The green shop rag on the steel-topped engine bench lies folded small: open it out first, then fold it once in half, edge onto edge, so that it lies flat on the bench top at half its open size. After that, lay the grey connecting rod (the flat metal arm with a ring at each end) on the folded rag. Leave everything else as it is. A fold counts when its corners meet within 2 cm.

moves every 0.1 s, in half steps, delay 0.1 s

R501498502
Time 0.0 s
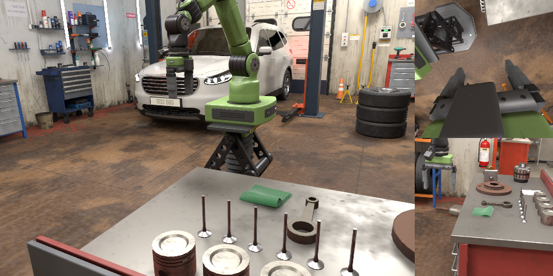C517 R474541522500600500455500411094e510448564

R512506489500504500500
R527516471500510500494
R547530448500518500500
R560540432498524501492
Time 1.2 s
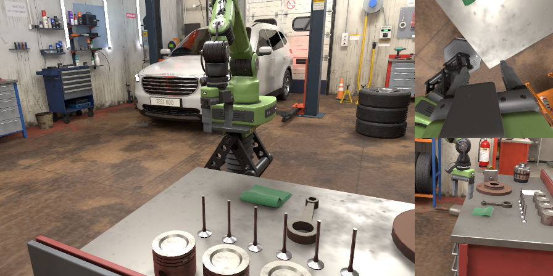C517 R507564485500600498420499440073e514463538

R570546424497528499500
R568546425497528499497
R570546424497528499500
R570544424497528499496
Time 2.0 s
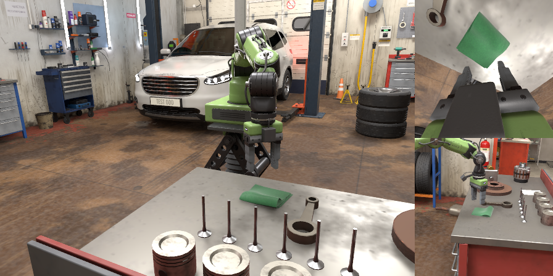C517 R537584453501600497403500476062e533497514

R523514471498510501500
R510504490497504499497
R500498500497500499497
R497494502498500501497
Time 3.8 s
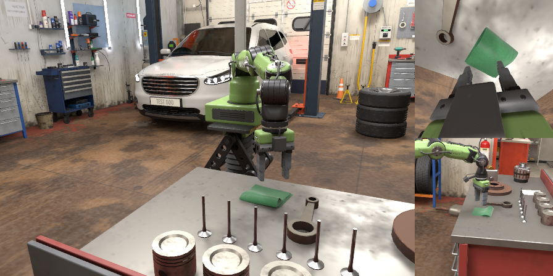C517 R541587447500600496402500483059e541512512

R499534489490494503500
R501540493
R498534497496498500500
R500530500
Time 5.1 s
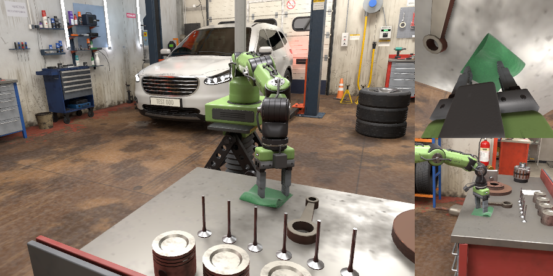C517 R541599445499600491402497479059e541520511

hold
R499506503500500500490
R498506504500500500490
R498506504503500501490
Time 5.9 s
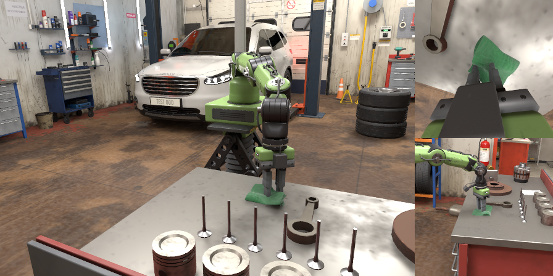C517 R541599445499600491402497480022e541520511

R500506504502498499490
R498506505500500500493
R500506504500500500494
R500506504502500499495
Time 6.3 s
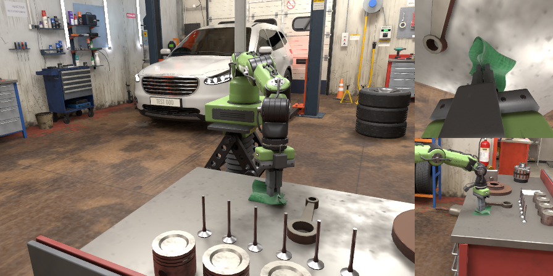C517 R541599445499600490402497480004e541519511

hold
hold
hold
R500504504
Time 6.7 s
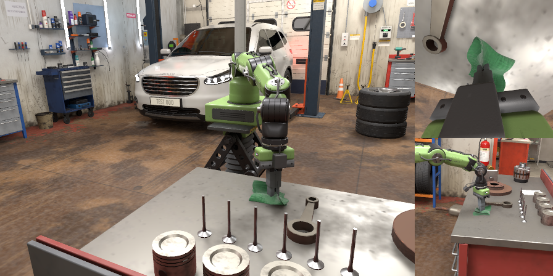C517 R541599445499600490402497480003e541520511

R496488505
R490472503
R487460501501500497500
R488458500
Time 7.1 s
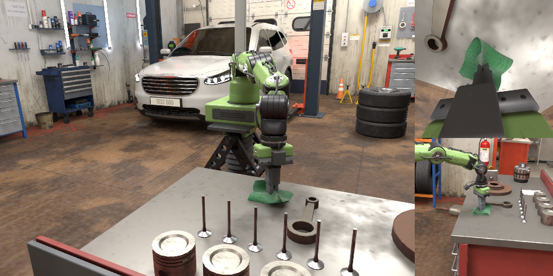C517 R540596445499600491402497480003e540517511

R492472502
hold
R499496503
R499496503
hold
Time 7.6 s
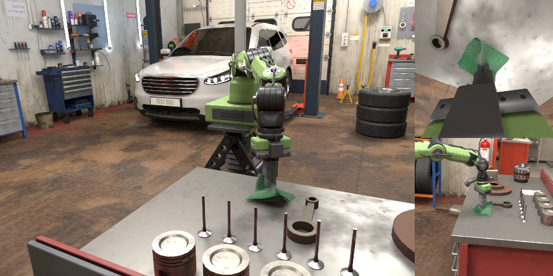C517 R539591445500600491402498480003e539514512

R500486504500484500500
R504464507502452503500
R505444509503426505500
R505436509503414505500
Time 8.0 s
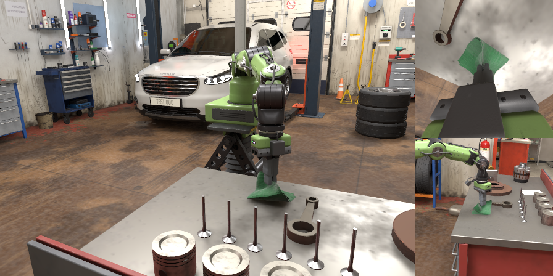C517 R539588445500600492406497465003e538511512

R506436510503410505500
R506436510503410505500
R508436509503410505500
R508436509503410505500
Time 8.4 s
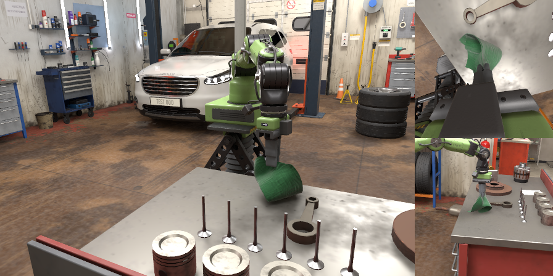C517 R540576446501600494446495416003e538502513

R509432511500408504500
R508430514500410504500
R511426515500410504500e500466512
R511426515502410503500e499474510
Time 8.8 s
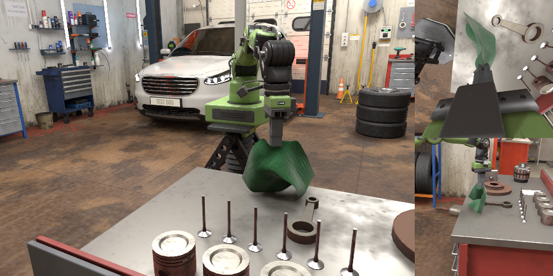C517 R542562448500600495510495401003e538495515

R507440517501410502500e491482505
R497464520501414502500
R485506522504426502500
R470554524505446502500
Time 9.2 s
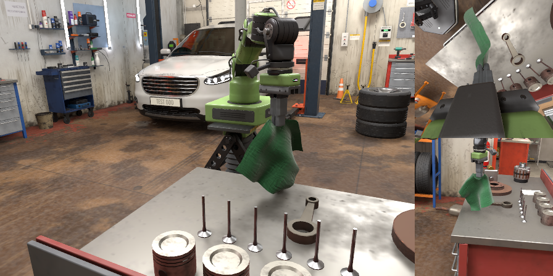C517 R544550451500600496569497427003e537490517

R457588526505464502500
R449596527506476503500
R444590532507484508500
R439586534508492514500
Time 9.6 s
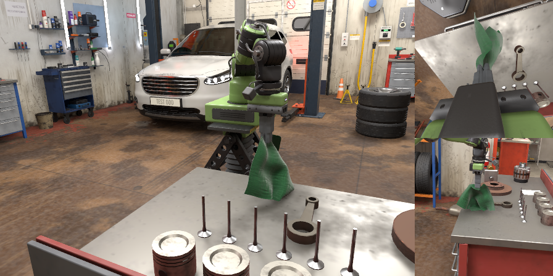C517 R536566456499600500588501452003e535493516

R434580537509498520500
R428572539510500522500
R421560540512500525500
R417546545515500531500
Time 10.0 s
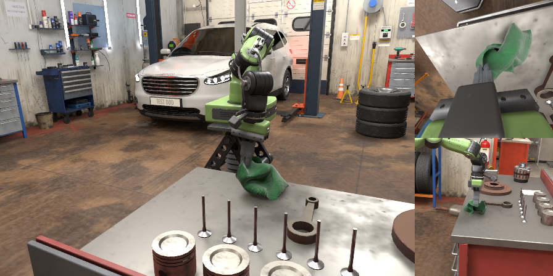C517 R522584463487599507588515455003e538500514

R421532543516500532500
R432522538514500529500
R450510529509500520517
R470500519
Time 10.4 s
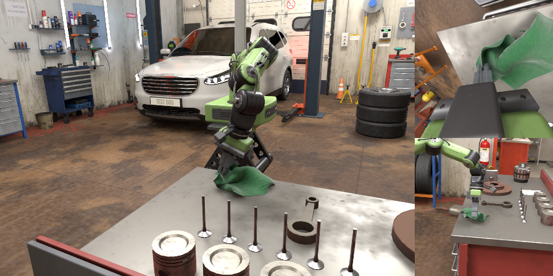C517 R506592471467593517583538458002e542508512

R483492510502500503536
R487490510
R487486510495500491524
R489472509484500472500
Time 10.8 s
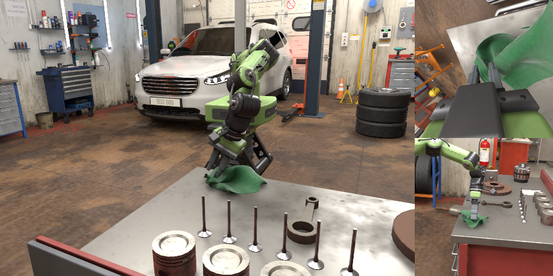C517 R501592473462591519581542459031e542508512

R490458506477500456500
R491452508472500447500
R492460507476500454500
R496476505485500474500
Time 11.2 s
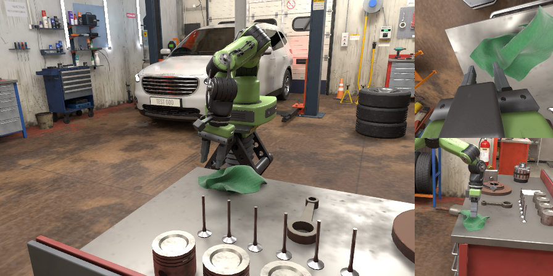C517 R499585474488599506589513456040e533496515

hold
hold
hold
hold
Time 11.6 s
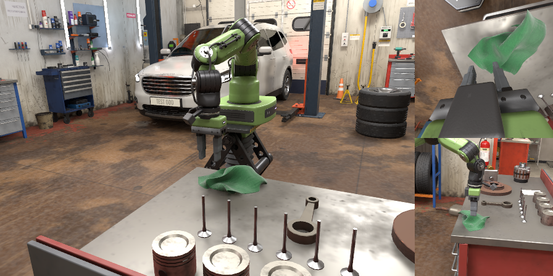C517 R498582475500600499589500455040e527492517

hold
R499500503
hold
hold
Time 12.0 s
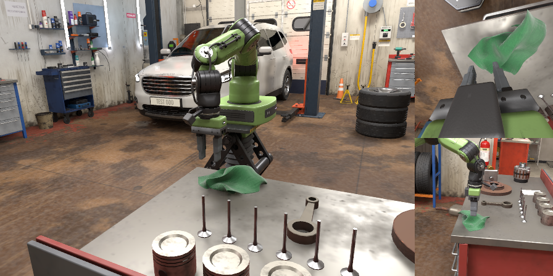C517 R498583475500600500589500455040e527492516

hold
R496504505500536500492
R492510509500572500485
R491512512500588500500
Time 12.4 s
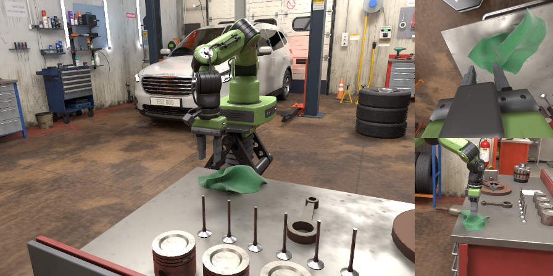C517 R498583475500600500585500447040e527493516

R492514514500588500478
R492514514500590500500
R491514512500588500486
R490512510500588500500
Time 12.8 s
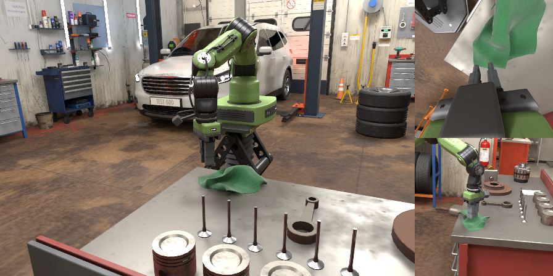C517 R496587477500600500536500407018e525491517

R492514509500588500496
R494514510500590500500
R496516509500584500500
R495524507500554500500
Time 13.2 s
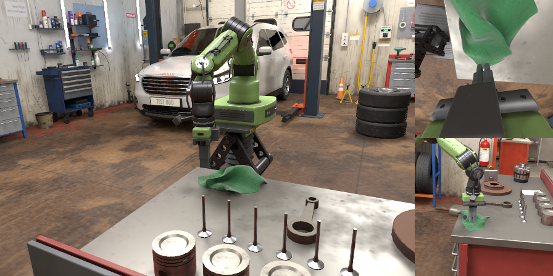C517 R494590479500600500472500404004e521491518

R495536507500522500500
R498540505
R501536502
R501522502
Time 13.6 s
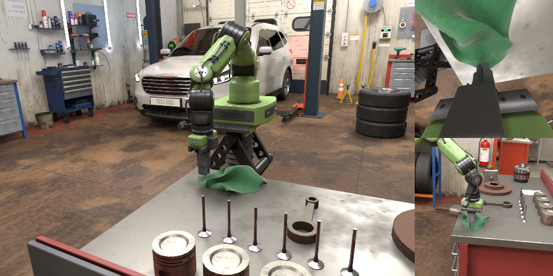C517 R493597480500600500449501414004e519495517

hold
hold
R525502500500474500500
R552502498500446500500
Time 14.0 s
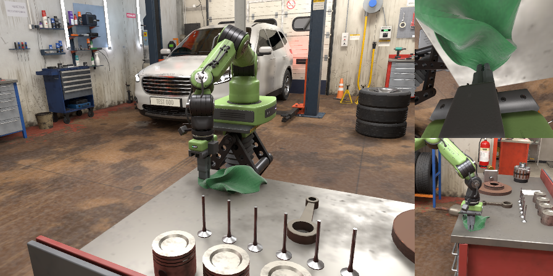C517 R493600480500600500449500414004e519497516

R575502494500428500500
R584502494500418500500
R586502493500414500500
R586502493500414500500
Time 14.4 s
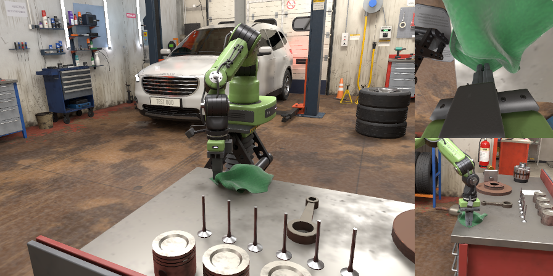C517 R506600478500600500493500400004e530496515

R584502494500414500500
R585502496502412499500
R585502496502412499500
R584502494500416500500
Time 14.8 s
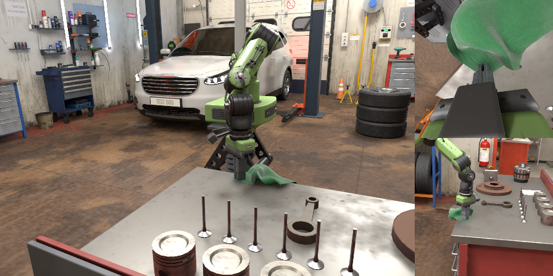C517 R523600477500600500553500415004e544497515

R575502494500426500500
R558502493500440500500
R517502477
R476502458500494500500
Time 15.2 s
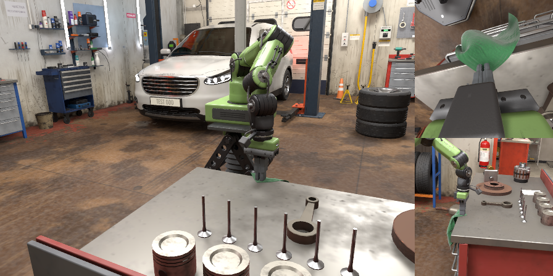C517 R538600475500600500588500453004e554499516

R449502439500508500500
R437504430500512500500
R430504429499516498500
R424504435497518499500
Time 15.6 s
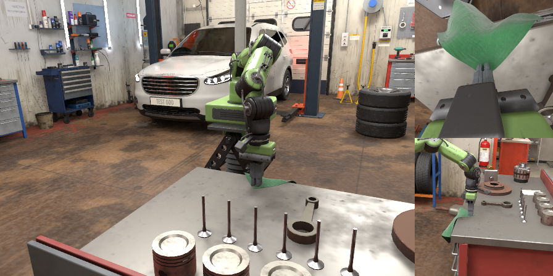C517 R531600463500600500588501452004e541506513

R412502446491528500500
R406502459485536502500
R405500474480540502500
R404500488483540503500
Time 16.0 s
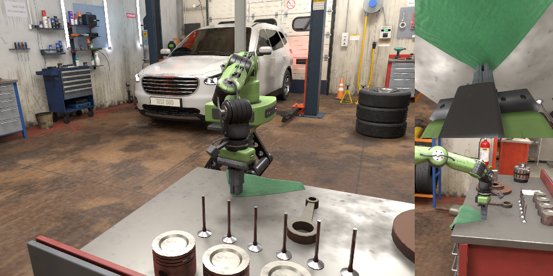C517 R514600451500600495577497436004e521519513

R402502505491542500500
R407504518499542498500
R411504530503540498500
R415504537503540498500
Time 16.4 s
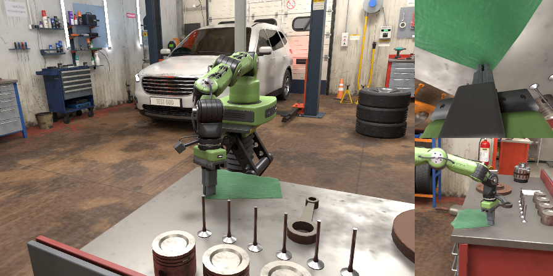C517 R495600451497599489555493417004e512520515

R426504535503536498500
R440504532503528498500
R465504520502516499500
hold
